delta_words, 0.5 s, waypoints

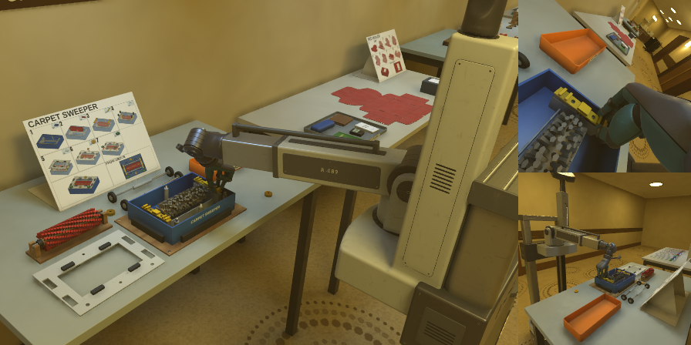R -75 838 1430, 0 100 0, 62 1 79, 12, tips 15 34 122, 23 61 123, 6 61 122, -8 28 65, -17 31 57. Base. Camera 912, 4 48 88, 100 -8 0

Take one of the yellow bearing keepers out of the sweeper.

R right 1 up 25 close 12t501511496i500497499m500497499r500500498l500500500 B500500500
